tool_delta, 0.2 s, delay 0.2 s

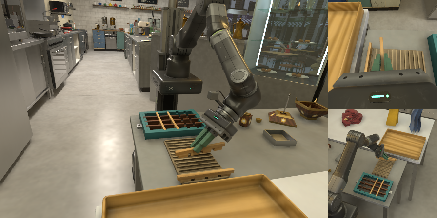R 119 335 499, -64 73 -26, -37 1 93, 9. Base. Camera 396, 2 39 92, 100 -6 0

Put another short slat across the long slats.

R490555483523499475491 B500500500
